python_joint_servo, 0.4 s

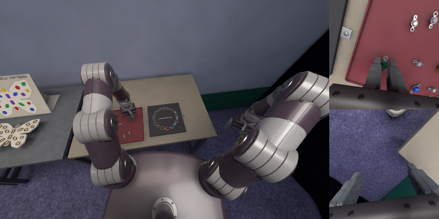R joints 37 16 32 107 0 26 -12, 326 -390 138, 0 0 -100, 43 91 0, 94. L joints 12 34 29 97 -2 20 16, 417 270 60, -1 1 -100, -44 90 2, 17. Torso joints 754. Base. Camera 13 5 797, 55 4 -83, 7 -100 0
right.servo_j([0.651, 0.282, 0.552, 1.859, 0.004, 0.450, -0.215])
right.gripper.move(0.094)
left.servo_j([0.217, 0.595, 0.514, 1.701, -0.037, 0.341, 0.274])
left.gripper.move(0.017)
torso.move(0.754)
base.move(0.000, 0.000, 0.000)

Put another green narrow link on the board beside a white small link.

right.servo_j([0.652, 0.283, 0.552, 1.859, 0.007, 0.451, -0.219])
left.servo_j([-0.063, 0.667, 0.470, 1.593, -0.006, 0.419, 0.696])
left.gripper.move(0.012)
